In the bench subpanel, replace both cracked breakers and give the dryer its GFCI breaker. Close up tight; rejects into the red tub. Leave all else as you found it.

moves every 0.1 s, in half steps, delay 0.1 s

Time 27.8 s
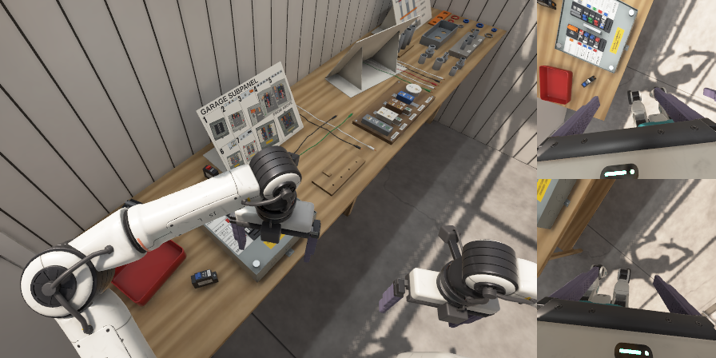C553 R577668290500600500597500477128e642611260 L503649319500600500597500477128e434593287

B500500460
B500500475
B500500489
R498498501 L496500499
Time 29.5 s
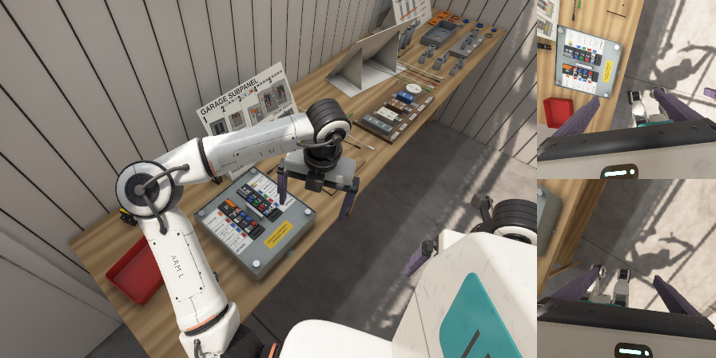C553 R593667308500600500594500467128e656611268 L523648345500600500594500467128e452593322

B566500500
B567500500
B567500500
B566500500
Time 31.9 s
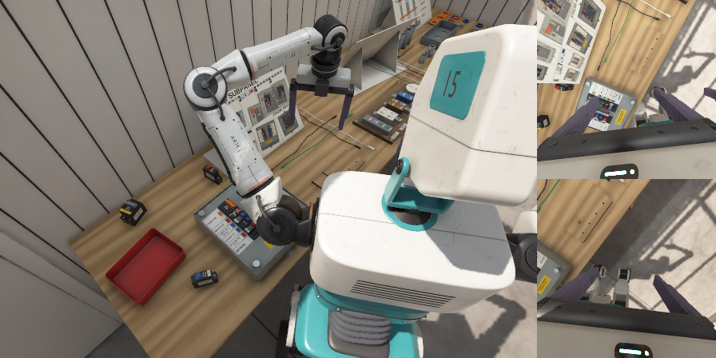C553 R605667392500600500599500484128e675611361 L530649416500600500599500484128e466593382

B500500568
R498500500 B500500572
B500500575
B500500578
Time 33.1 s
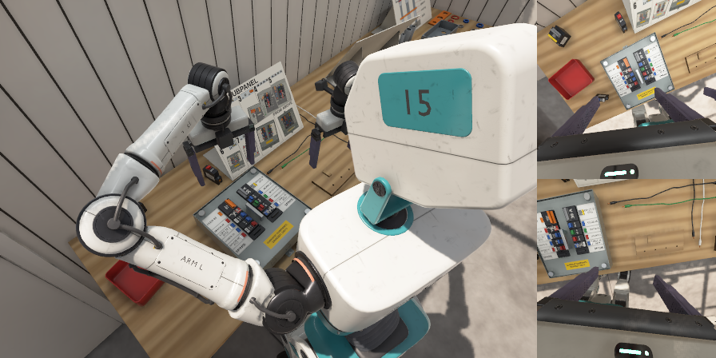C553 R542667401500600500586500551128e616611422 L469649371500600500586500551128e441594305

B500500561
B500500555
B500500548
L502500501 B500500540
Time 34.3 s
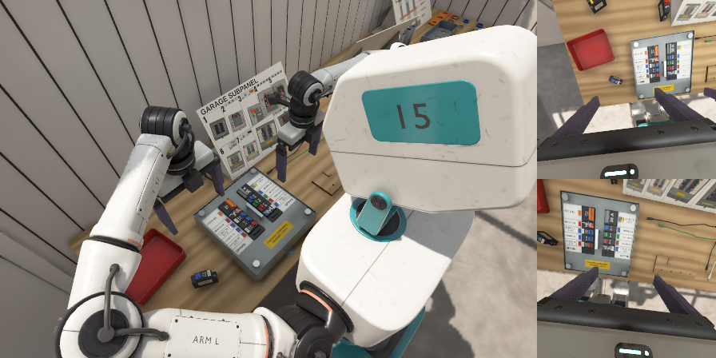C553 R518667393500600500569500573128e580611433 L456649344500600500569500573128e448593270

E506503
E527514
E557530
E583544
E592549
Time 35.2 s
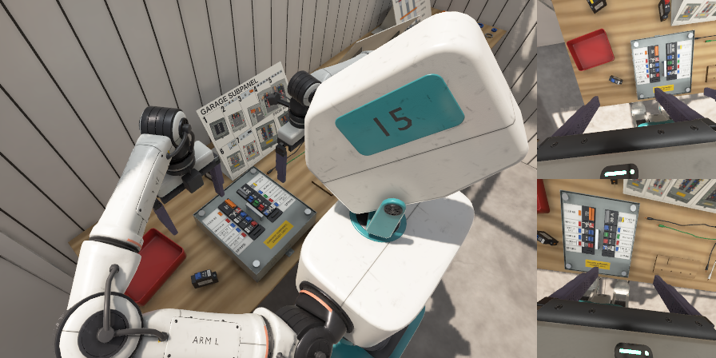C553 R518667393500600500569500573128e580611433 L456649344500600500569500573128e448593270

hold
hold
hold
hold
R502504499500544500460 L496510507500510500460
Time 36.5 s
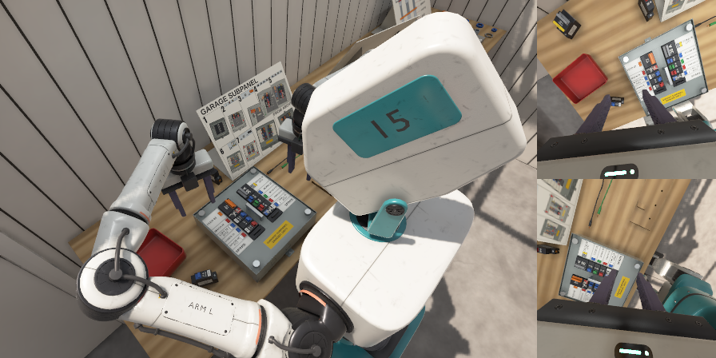C553 R521674390500600500588500452048e584605431 L449671361501600499587500549073e443603286

R513534486500604500500e506480490 L473586568502522501481
R515538485500604500500e504484493 L476578561502524501500
R517540485501604502500e500486492 L479566550501524502500
R515538485501604502500e499484490 L483546536502522501500
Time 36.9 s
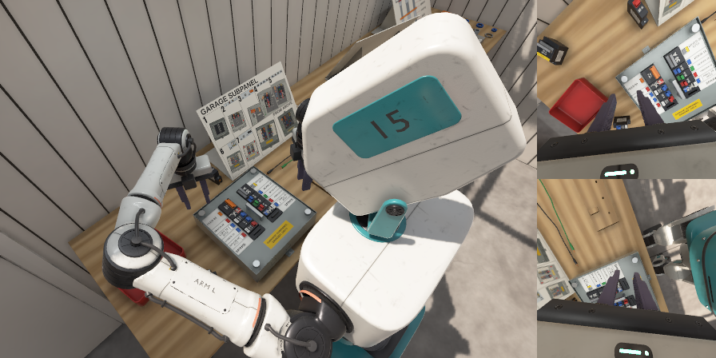C553 R523682387500600500527500404032e584601429 L444690375501600499594500533048e443612301

R513536486500604500500e495482489 L490528524502520501500
R513532486500604500500e494480487 L495512512502514501500
R513528488500604500500e494478485
R512526490500604500500e491478484 L500500500500500500500
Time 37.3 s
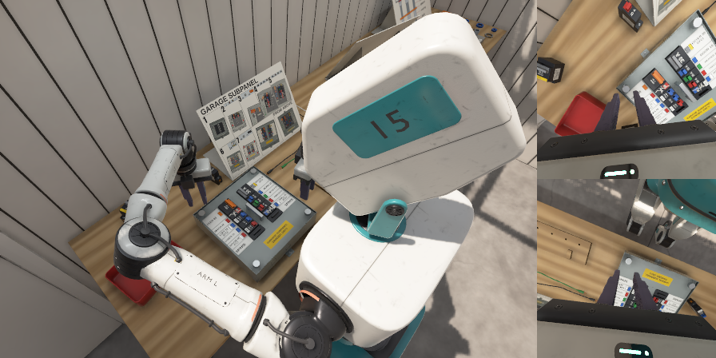C553 R527690384500600500442500419032e583597427 L441697381500600500598500519033e443617307

R508524492500604500500e491476482
R506520492500604500500e492474479
R505514495500604500500e493472477
R505510496500604500500e495470474 L500498500
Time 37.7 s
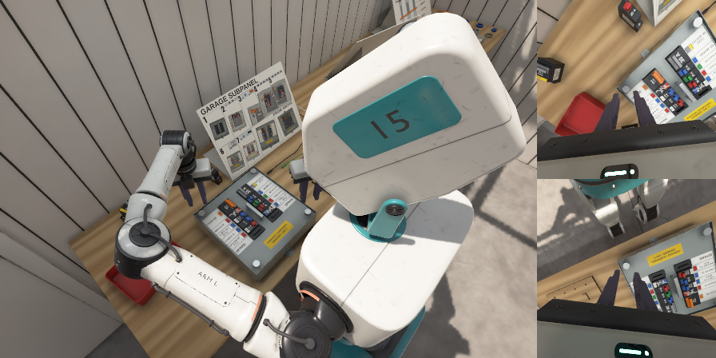C553 R529695382500600500401500484032e581592422 L441697381500600500598500519033e443618307

R505508496500596500500
R501506498500560500500
hold
R500500500500502500500
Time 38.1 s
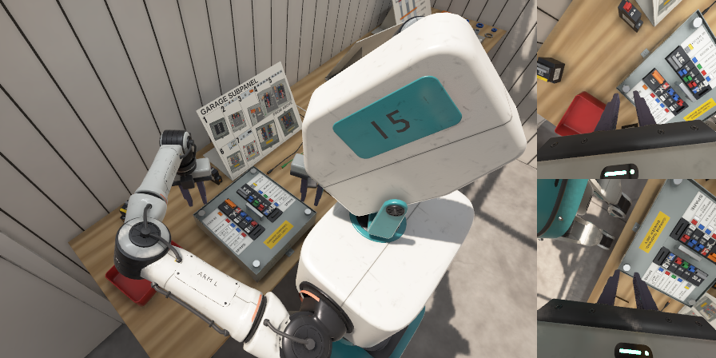C553 R529697382500600500408500539032e580587417 L441697381500600500598500519033e443617307

hold
hold
R500500500500500500500
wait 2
R502508499500502500500 L500508500
R502516499 L500516500
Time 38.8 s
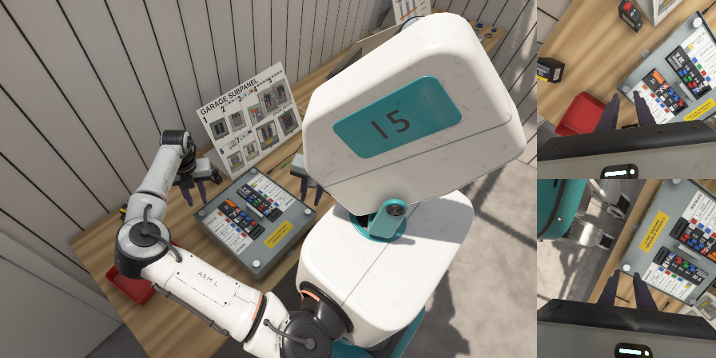C553 R529697382500600500408500540032e580587417 L441697381500600500598500519033e443617307

R500526500500504500500 L500526500500502500500
R498534499500508500500 L500534500
R499542498500508500500 L498542499
R500544500501506502500 L498544499
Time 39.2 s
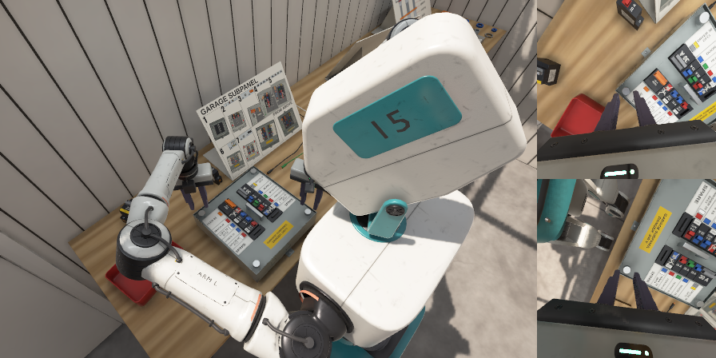C553 R529703381500600500410500544032e575588417 L441703381500600500598500518033e443620307

R500540500501504502500 L500540500
R500532500 L500532500
R500524500 L500526500
R500520500 L500520500
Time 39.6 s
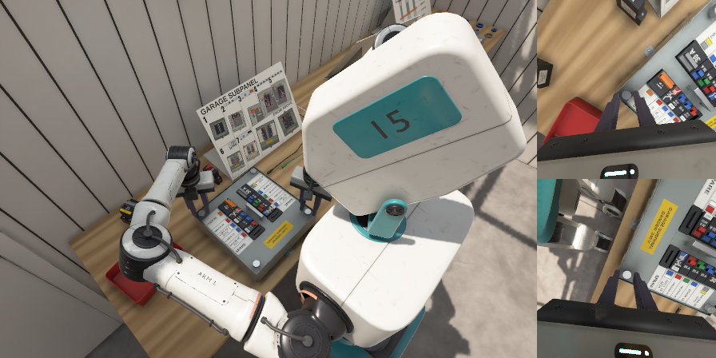C553 R529711381500600500411500546032e569590417 L441711381500600500598500518033e442624308

R500514500 L500514500500502500500
R498508501 L500508500
L500504500
hold
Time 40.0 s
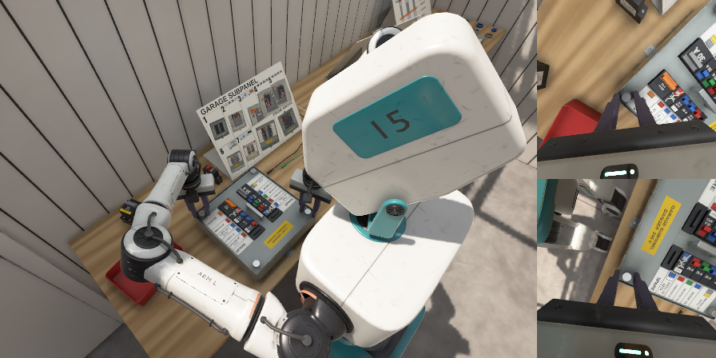C553 R529714381500600500411500546032e566591416 L441714381500600500598500518033e442626309

hold
hold
R500500500500500500481 L500498500500500500481
hold
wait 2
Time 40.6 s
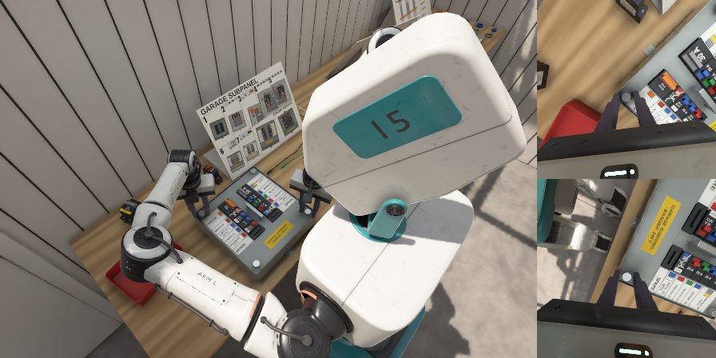C553 R529714381500600500411499546032e566591416 L441714381500600500598500518033e442626309

hold
L501500502
R502500499499474498500 L501500502500472500500
R502500499499426498500 L501500502500426500500e505486503
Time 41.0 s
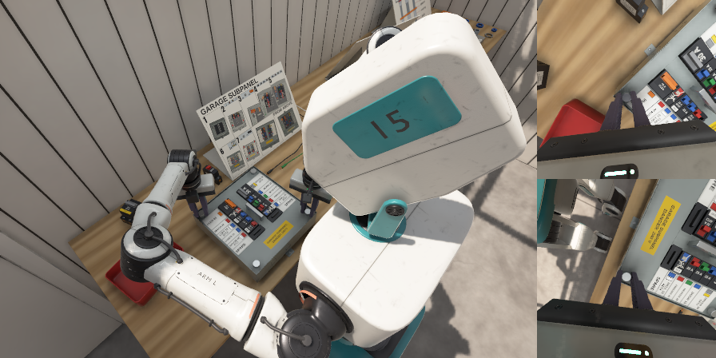C553 R529714381499600500410499544020e566591416 L441714381500600500598500520020e442626309

R502500499500394500490e517550547 L501500502501394502490
R502500499500384500500e524564556 L501500502501382502500
R502500499500382500500 L501500502500382500500
R502500499500382500500 L500500500500382500500
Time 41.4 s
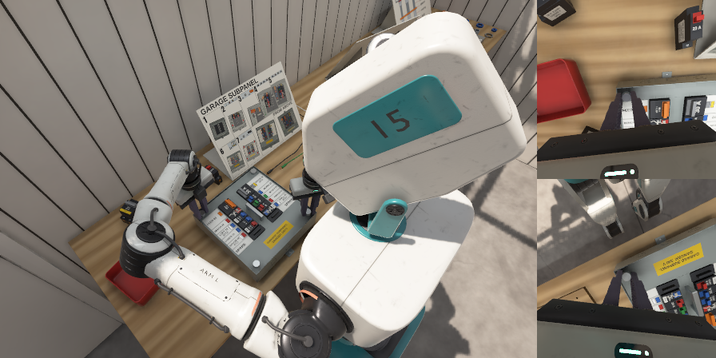C553 R529714381500600500406500467020e569600424 L441714381500600500554500584020e443623309

R502500499499382498500 L500500500501382502500
R502500499499382498500e502512508 L501500502501382502500e508480506
R502500499500382500500 L501500502502382499500
R502500499500382500500 L501500502502382499500e502494499
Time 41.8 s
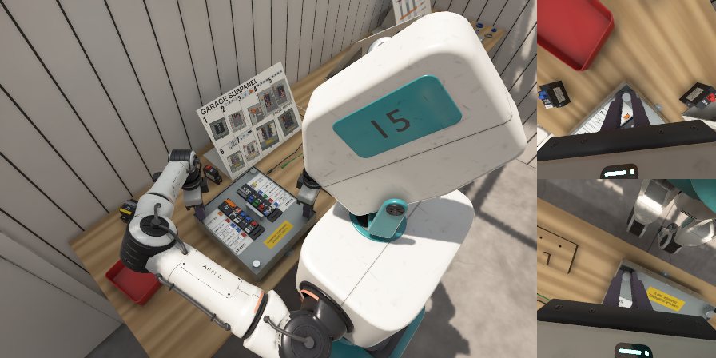C553 R529714381500600500457500410020e571604428 L441714381500600500479500598020e444620311

R502500499502382499500 L501500502500382500500
R502500499502382499500e499506502 L500500500500382500500e499502498
R501500498500382500500 L500500500500382500500
R501500498502382499500 L500500500502382501500e498502499
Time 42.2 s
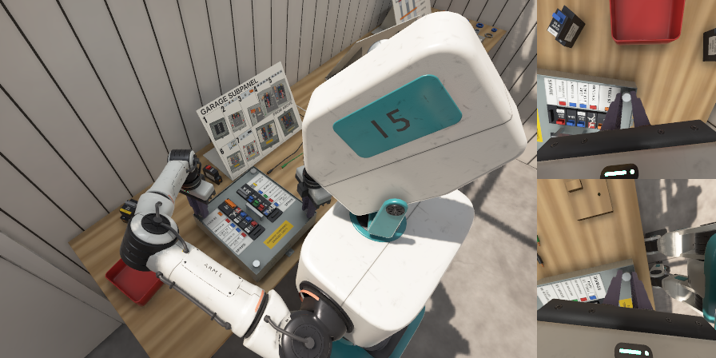C553 R529714382499600500543500410020e571606429 L441714381500600500411500545020e445619311

R501500498502382499500 L500500500501382502500
R501500498500382500500e501506502 L500500500500382500500
R501500498499382498500 L500500500500382500500e499500498
R501500498499382498500 L500500500500382500500
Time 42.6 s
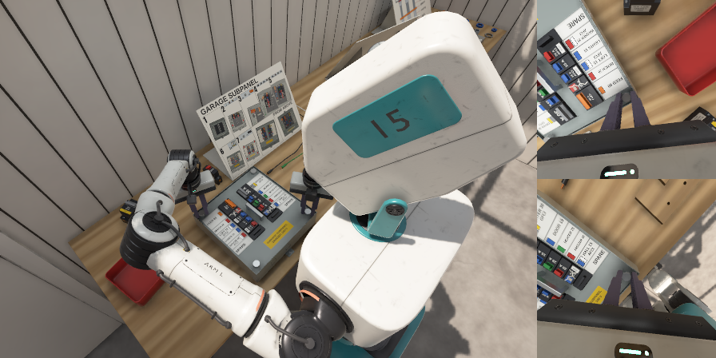C553 R529714382499600500599501489020e572608430 L441714381500600500414500448020e445618311

R501500498499382498500 L501500502500382500500e499502498
R501500498499382498500 L501500502501382502500e497506497
R501500498499382498500 L501500502501382502500
R501500498501382498500e498504501 L501500502500382500500e498498501
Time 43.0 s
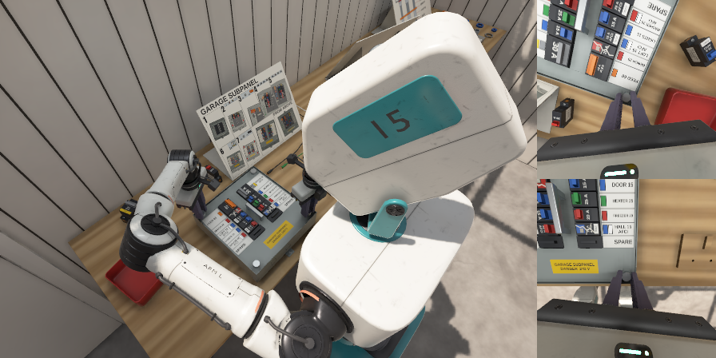C553 R529714382499600500571501571020e573610431 L441714381500600500487500401020e445619311

R501500498502382499500 L501500502500382500500
R502500499502382499500e500502500 L501500502500382500500e498502499
R502500499499382498500 L501500502502382499500
R502500499501382498500 L501500502502382499500
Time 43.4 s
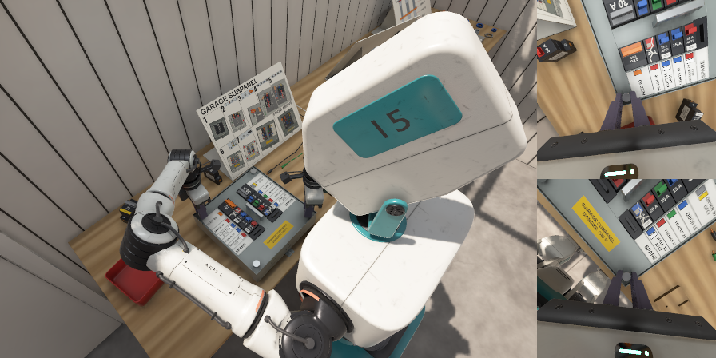C553 R529714381499600500489500599020e573612432 L441714381500600500569500428020e445619311

R502500499502410499500e498500499 L501500502500408500500
R502500499500458500500 L501500502500456500500
R502500499500488500500
hold
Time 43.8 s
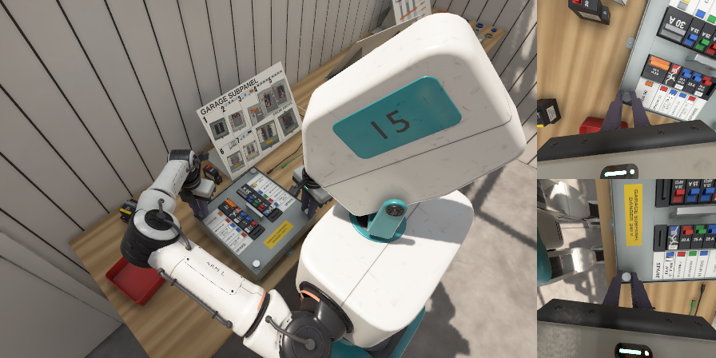C553 R529714381500600500441500580020e573612432 L441714381500600500596500473020e446617312

hold
R502500499500502500510 L501500502500502500510
hold
hold
hold
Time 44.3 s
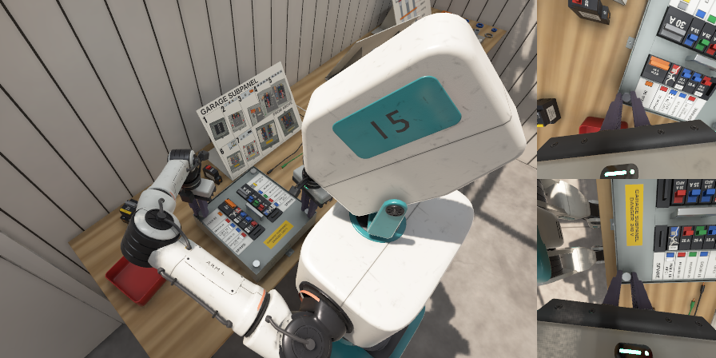C553 R529714381500600500440500580020e573612432 L441714381500600499596500473020e446617312

hold
hold
R500500500500528500500 L499500498500526500500
R500500500500574500500 L499500498500574500500
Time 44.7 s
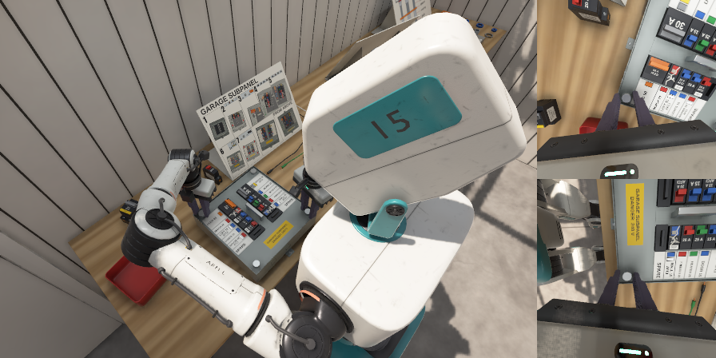C553 R529714381500600500440500580030e573612432 L441714381500600500596500473030e446617312

R500500500500606500500e497492497 L500500500500608500500
R498500501500618500500 L500500500500616500500
R498500501500618500500 L500500500500618500500
R500500500500618500500e499492496 L500500500500618500500
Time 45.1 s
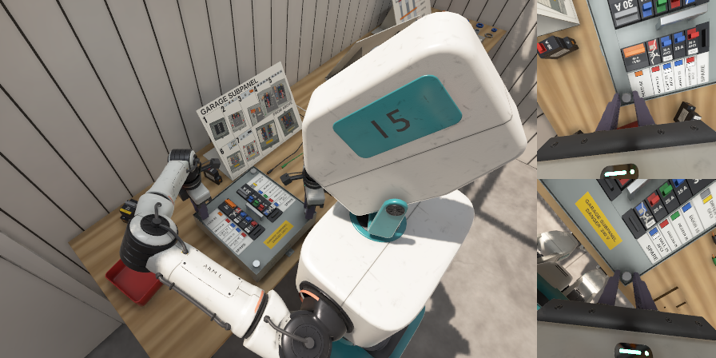C553 R529714381500600500507500600030e573611432 L441714381500600500556500417030e444620311

R500500500500618500500 L500502500500618500500
R500500500500618500500e499490496 L500500500500618500500
R500500500498618501500 L500500500500618500500
R500500500498618501500e499490496 L498500501500618500500
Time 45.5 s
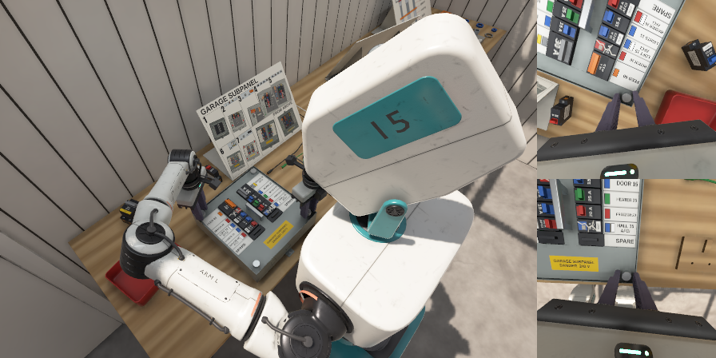C553 R529714381500600500575500566030e572610431 L441714381500600500481500402030e443624309

R500500500500618500500 L498500501500618500500
R500500500500618500500 L500500500500618500500
R502502499500618500500e498492494 L500500500500618500500
R502500499500618500500 L502500499500618500500
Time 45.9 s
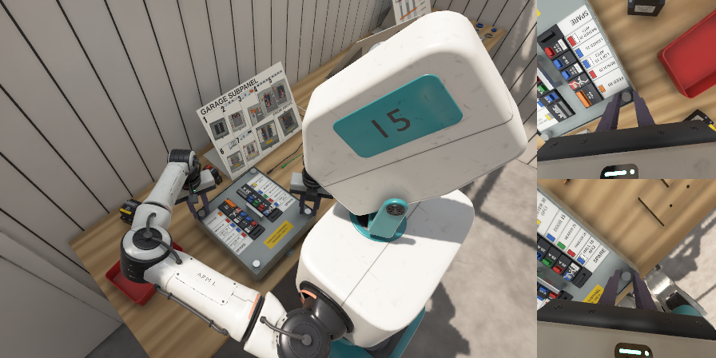C553 R529714381500600500596500471030e572608430 L441714381500600500407500464030e442627308

R499500498500618500500 L500500500500616500500
R498500501501618502500e496490495 L500500500500616500500e498506499
R500500500501618502500 L500502500500618500500
R502500499500618500500e498488492 L500500500500618500500
